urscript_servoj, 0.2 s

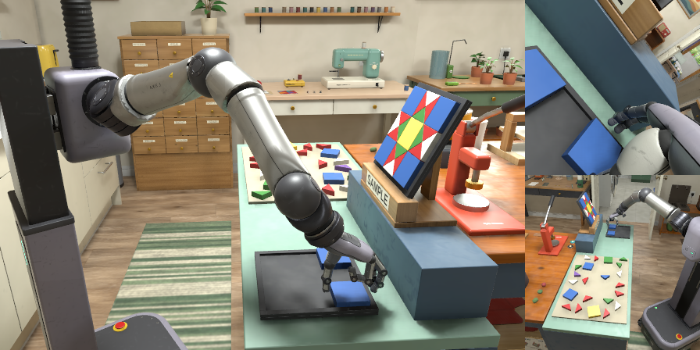R joints 137 54 -67 68 -102 46 85, 253 -704 836, 0 0 -100, 85 -52 0, 67, tips 13 0 105, 20 79 105, 5 79 105, -8 34 55. Torso joints 701. Base. Camera -220 -1110 1269, 54 76 -36, 81 -58 0
servoj([2.3862, 0.9496, -1.1706, 1.1808, -1.7812, 0.7964, 1.4795])
rq_move(44)
set_thumb([0.013, 0.000, 0.105])
set_index([0.020, 0.079, 0.105])
set_middle([0.005, 0.079, 0.105])
set_ring([-0.008, 0.034, 0.055])
set_torso([0.701])
set_base([0.000, 0.000, 0.0000])

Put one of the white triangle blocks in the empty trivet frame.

servoj([2.4026, 0.9041, -1.2260, 1.1920, -1.7848, 0.8383, 1.5160])
rq_move(43)
set_index([0.020, 0.078, 0.105])
set_base([0.000, 0.000, 0.0001])
